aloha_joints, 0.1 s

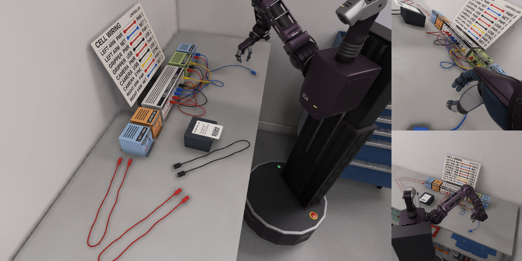R joints 153 48 87 109 -104 -72 -142, 137 -509 88, 4 18 -98, 99 -14 1, 28, tips 12 19 104, 20 60 105, 6 59 105, -8 34 55, -18 33 50. Torso joints 633. Base. Camera 795 551 831, -23 -64 -73, -94 34 0
[2.669, 0.843, 1.511, 1.906, -1.814, -1.263, -2.486, 0.34, 0.012, 0.019, 0.104, 0.020, 0.060, 0.105, 0.006, 0.059, 0.105, -0.008, 0.034, 0.055, -0.018, 0.033, 0.050, 0.633, 0.000, 0.000, 0.000]

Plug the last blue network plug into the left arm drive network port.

[2.769, 0.943, 1.386, 1.772, -2.017, -1.337, -2.596, 0.35, 0.013, 0.019, 0.104, 0.020, 0.060, 0.105, 0.006, 0.059, 0.105, -0.008, 0.034, 0.055, -0.018, 0.033, 0.049, 0.633, 0.000, 0.000, 0.000]
